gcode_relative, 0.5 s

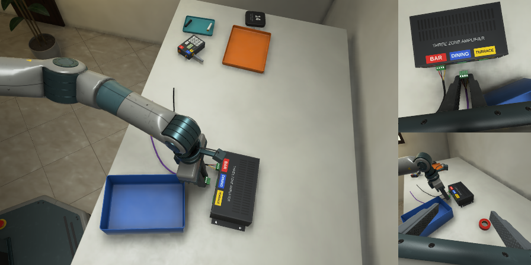R 506 -395 254, 78 38 -51, 34 -93 -16, 128. L 735 -144 30, 20 -15 -97, -60 -80 0, 20. Camera 559 -392 835, 25 43 -87, 91 -42 6

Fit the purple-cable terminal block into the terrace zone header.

T1 G91 G1 X-0.2 Y0.7 Z0.1
T2 G91 G1 X-17.8 Y-35.5 Z0.7 A0.0 B0.0 C0.0 S1.5
